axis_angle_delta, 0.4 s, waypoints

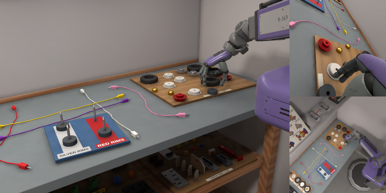R 561 -150 56, 0 0 -100, 69 72 0, 52, tips 15 14 122, 24 81 123, 6 81 123, -9 32 78, -18 32 70. Base. Camera -196 693 447, 77 -52 -37, -57 -82 -3

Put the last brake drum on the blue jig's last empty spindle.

position: 0.2 0.1 -1.9; rotation: -0.76 0.60 -0.26 0.2; gripper: 5.2; thumb: 0.0 0.0 0.0; index: 0.0 0.0 0.0; middle: 0.0 -0.1 0.0; ring: 0.0 0.0 -0.1; little: 0.0 0.0 0.1
